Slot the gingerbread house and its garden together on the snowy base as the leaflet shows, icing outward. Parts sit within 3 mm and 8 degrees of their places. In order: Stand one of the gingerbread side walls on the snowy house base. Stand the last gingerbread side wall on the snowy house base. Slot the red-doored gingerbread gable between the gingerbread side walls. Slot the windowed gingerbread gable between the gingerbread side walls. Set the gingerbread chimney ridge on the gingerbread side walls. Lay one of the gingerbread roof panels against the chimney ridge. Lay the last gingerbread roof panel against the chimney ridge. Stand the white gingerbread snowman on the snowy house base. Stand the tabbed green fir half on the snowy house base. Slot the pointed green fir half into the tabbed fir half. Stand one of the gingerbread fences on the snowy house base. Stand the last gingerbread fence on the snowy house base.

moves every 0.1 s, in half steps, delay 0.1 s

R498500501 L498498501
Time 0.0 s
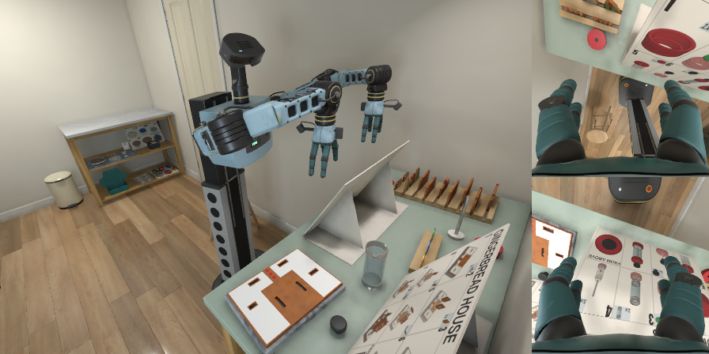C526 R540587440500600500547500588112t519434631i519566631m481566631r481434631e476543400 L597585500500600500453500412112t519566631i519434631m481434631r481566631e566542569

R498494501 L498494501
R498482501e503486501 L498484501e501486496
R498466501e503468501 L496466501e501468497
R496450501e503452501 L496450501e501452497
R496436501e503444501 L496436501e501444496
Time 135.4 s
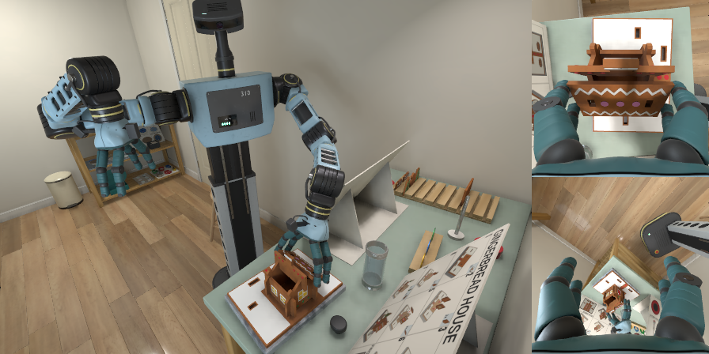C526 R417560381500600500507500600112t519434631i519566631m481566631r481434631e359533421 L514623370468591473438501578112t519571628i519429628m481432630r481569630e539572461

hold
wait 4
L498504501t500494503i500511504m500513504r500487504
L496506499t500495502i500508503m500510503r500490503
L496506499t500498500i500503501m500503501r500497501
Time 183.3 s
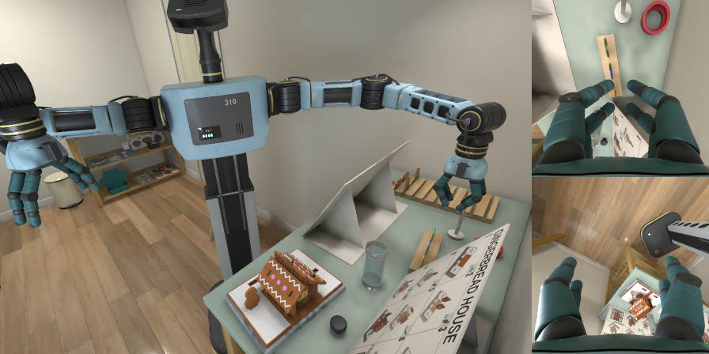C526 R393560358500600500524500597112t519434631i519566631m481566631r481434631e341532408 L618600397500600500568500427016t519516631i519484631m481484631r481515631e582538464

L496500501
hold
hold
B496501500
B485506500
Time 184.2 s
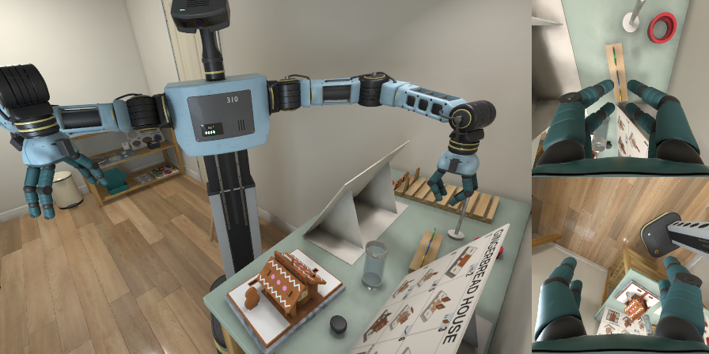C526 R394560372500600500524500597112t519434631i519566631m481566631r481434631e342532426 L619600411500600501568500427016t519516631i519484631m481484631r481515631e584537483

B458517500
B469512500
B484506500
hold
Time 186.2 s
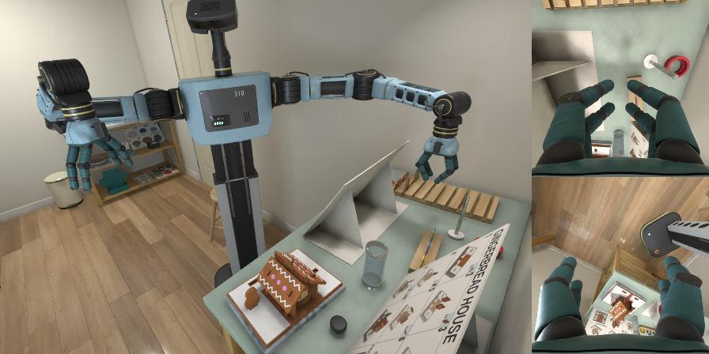C526 R396560390500600500524500597112t519434631i519566631m481566631r481434631e344532440 L628601438500600500569500428016t519516631i519484631m481484631r481515631e586538503

L583514621
L576514626
L565516630500498500500
L553516636
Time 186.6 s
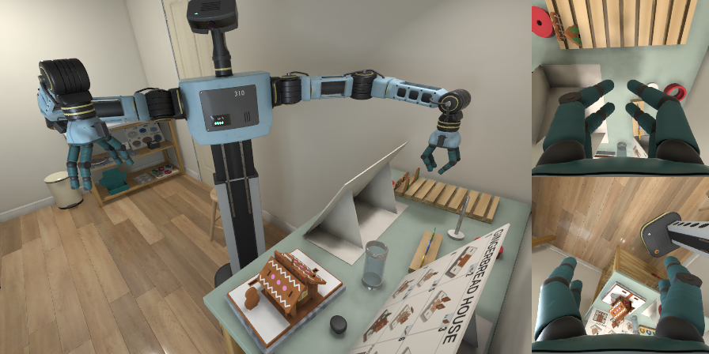C526 R396560390500600500524500597112t519434631i519566631m481566631r481434631e344532440 L642604458500600500569500428016t519516631i519484631m481484631r481515631e586539511

L541520640
L531526642
L524536640501498497500
L520544633
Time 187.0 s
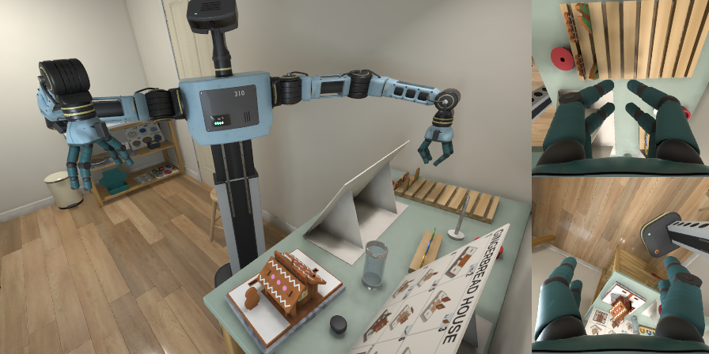C526 R396560390500600500524500597112t519434631i519566631m481566631r481434631e344532440 L649608482499600500570500428016t519516631i519484631m481484631r481515631e584539522

L515550620500496500500
L512554600
L508554571500496500500
L506550547
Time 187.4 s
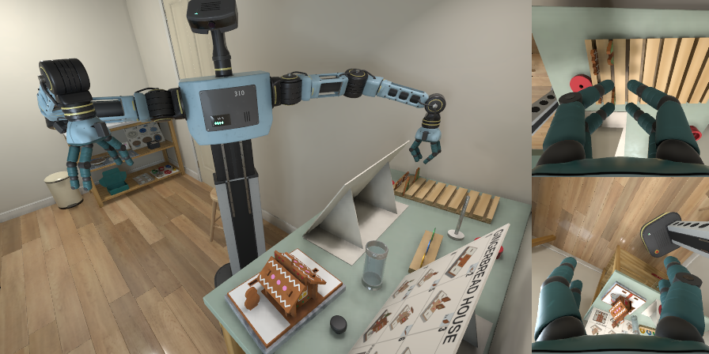C526 R396560390500600500524500597112t519434631i519566631m481566631r481434631e344532440 L652617501499600499571500430016t519516631i519484631m481484631r481515631e583540526

L502538525501496497500
L500524513
hold
L497504503
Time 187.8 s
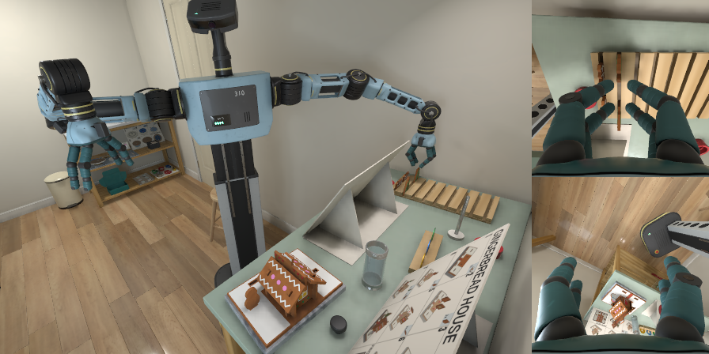C526 R396560390500600500524500597112t519434631i519566631m481566631r481434631e344532440 L652623505500600500572500431016t519516631i519484631m481484631r481515631e583541525

hold
hold
L498498501
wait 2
L496514501501500502500
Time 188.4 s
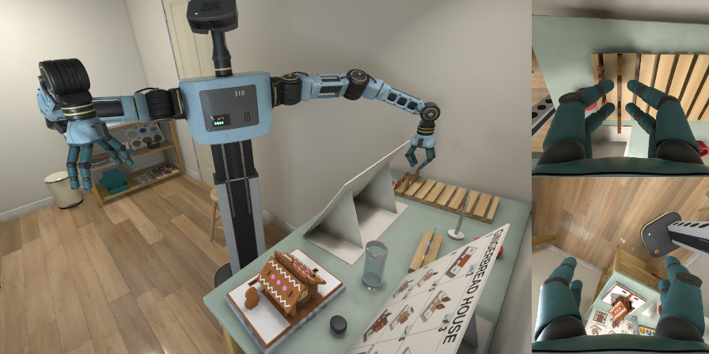C526 R396560390500600500524500597112t519434631i519566631m481566631r481434631e344532440 L652624505500600500572500431016t519516631i519484631m481484631r481515631e583541525

L497532503501500504500
L499550503
L499556503
L499554503
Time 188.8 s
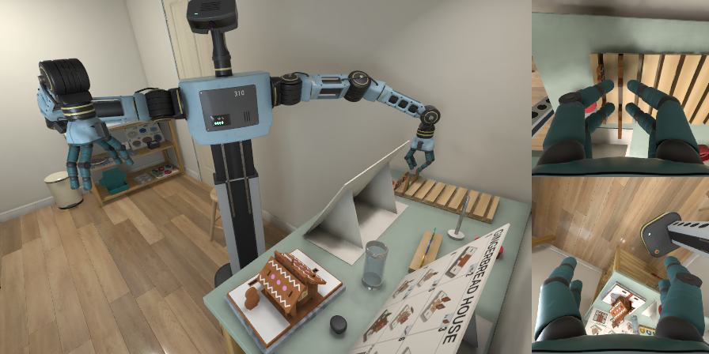C526 R396560390500600500524500597112t519434631i519566631m481566631r481434631e344532440 L652629505498600501572502431016t519516631i519484631m481484631r481515631e585544519

L499550503502500499500
L499538503
L498526501
L498514501
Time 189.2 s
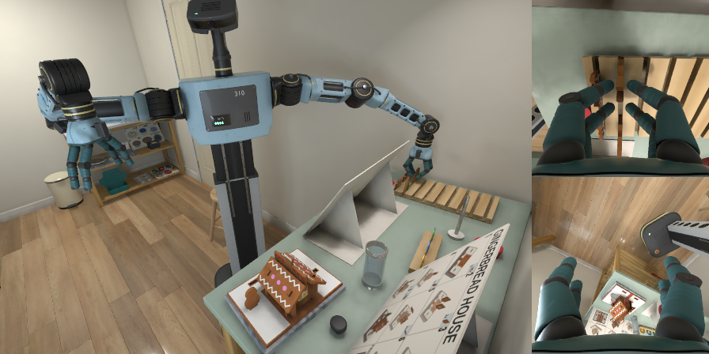C526 R396560390500600500524500597112t519434631i519566631m481566631r481434631e344532440 L652638505498600501572502431016t519516631i519484631m481484631r481515631e585549513

hold
hold
Lt500495500i500505500m500504500r500496500
hold
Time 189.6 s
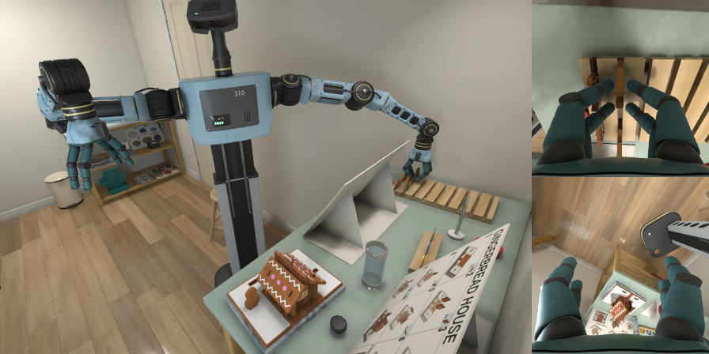C526 R396560390500600500524500597112t519434631i519566631m481566631r481434631e344532440 L652639505498600501572502431016t519516631i519484631m481484631r481515631e585550512

Lt500495500i500505500m500504500
Lt500495500i500505500m500504500r500496500
Lt500495500i500505500m500504500r500496500
Lt500499500i500501500m500504501
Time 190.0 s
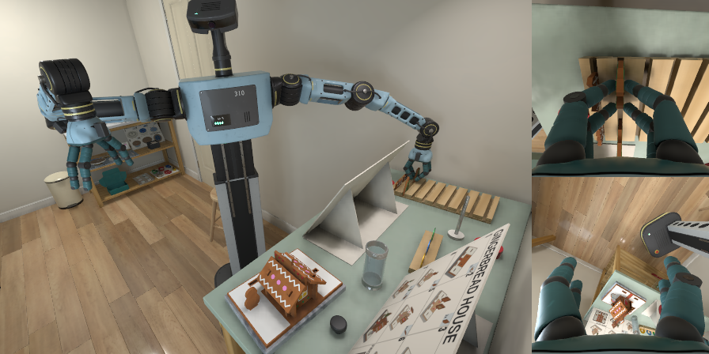C526 R396560390500600500524500597112t519434631i519566631m481566631r481434631e344532440 L652639505498600501572502431005t519510631i519489631m481489631r481511631e585550512

Lm500504500r500496500
Li500500499m500505500r500496500
Lr500496500
Lt500496498i500506497m500504498r500497498
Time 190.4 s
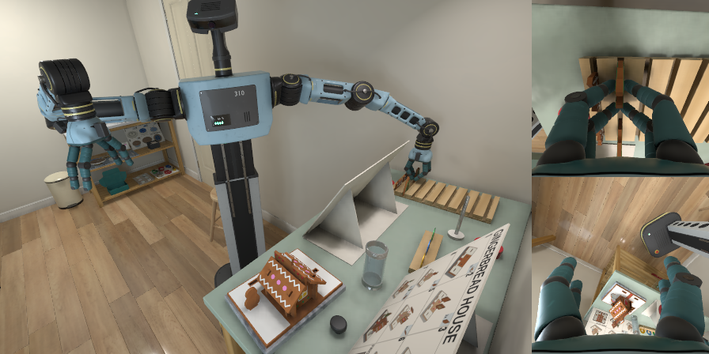C526 R396560390500600500524500597112t519434631i519566631m481566631r481434631e344532440 L652639505498600501572502431005t519510632i519489632m481493631r481507631e585550512

Lt500492497i500512496m500508496r500493496
Lt500490496i500515494m500512493r500489494
L497496503
L499484503
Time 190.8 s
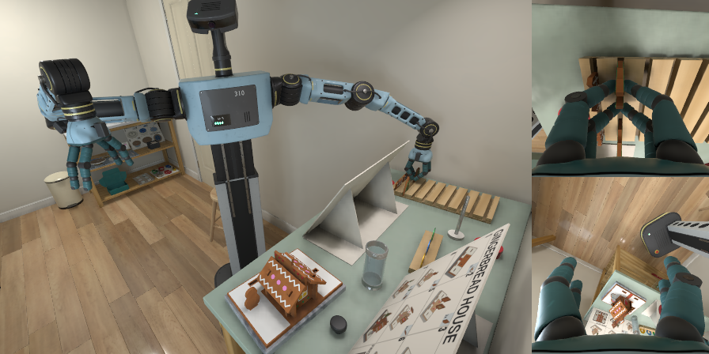C526 R396560390500600500524500597112t519434631i519566631m481566631r481434631e344532440 L652639505498600501572502431002t519509631i519490631m481495630r481506630e585550512

L498472501
L498464501
L498464501
L498474501
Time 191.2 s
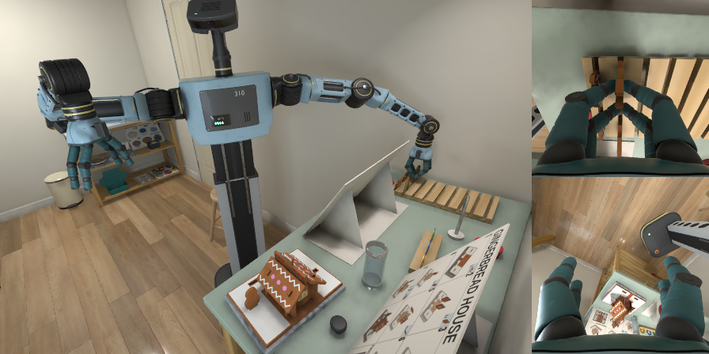C526 R396560390500600500524500597112t519434631i519566631m481566631r481434631e344532440 L652635505499600502572502431002t519509631i519490631m481495630r481506630e585546516

hold
hold
hold
hold
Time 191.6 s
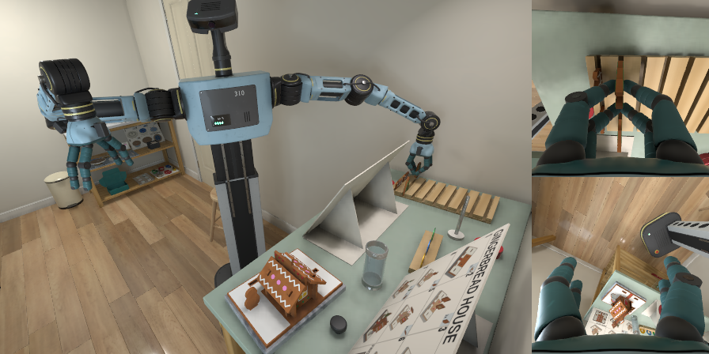C526 R396560390500600500524500597112t519434631i519566631m481566631r481434631e344532440 L652633505498600501572502431002t519509631i519490631m481495630r481506630e585545517

hold
L498488501
L497478492500504500500
L498464465500514500500
L497456433500526500500
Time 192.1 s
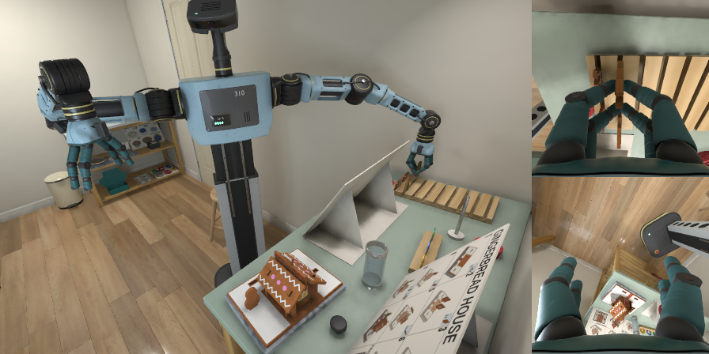C526 R396560390500600500524500597112t519434631i519566631m481566631r481434631e344532440 L652630504498600502571502429002t519508631i519490631m481495630r481506630e585544518

L497460397498542501500
L494470370498558501500
L486482354497574499500
L476490349499584498500
